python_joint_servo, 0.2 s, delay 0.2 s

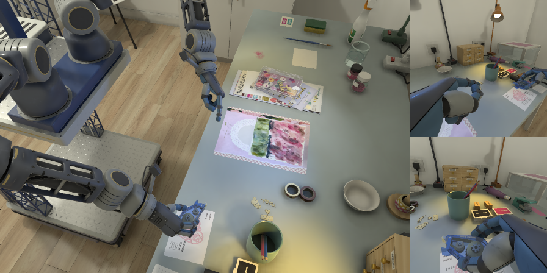R joints 69 67 48 112 -4 -22 -1, 734 -325 82, 42 52 -74, 78 -63 -1, 36, tips 13 10 105, 20 58 105, 5 60 105, -9 37 47. L joints 46 65 63 117 -50 -3 37, 684 -41 175, -19 -74 -65, -97 24 0, 0, tips 28 -66 79, 25 -92 102, 5 -34 54, -8 -32 49. Torso joints 532. Camera 869 -602 817, -19 58 -79, 95 30 -1
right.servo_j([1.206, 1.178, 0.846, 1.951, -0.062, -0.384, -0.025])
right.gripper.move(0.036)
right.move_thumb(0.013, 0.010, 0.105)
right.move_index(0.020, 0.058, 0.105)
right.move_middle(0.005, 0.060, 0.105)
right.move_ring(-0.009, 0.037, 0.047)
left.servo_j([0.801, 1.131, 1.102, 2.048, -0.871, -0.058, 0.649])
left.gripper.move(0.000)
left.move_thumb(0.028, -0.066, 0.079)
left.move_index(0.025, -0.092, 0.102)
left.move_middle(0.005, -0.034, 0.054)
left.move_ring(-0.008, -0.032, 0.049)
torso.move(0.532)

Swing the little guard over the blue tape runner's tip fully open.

right.servo_j([1.205, 1.221, 0.824, 1.929, -0.048, -0.438, -0.036])
right.gripper.move(0.021)
right.move_thumb(0.015, 0.043, 0.096)
right.move_index(0.018, 0.043, 0.101)
right.move_middle(0.005, 0.045, 0.100)
left.servo_j([0.803, 1.133, 1.104, 2.049, -0.871, -0.056, 0.648])
left.move_index(0.024, -0.092, 0.102)
left.move_ring(-0.008, -0.031, 0.050)
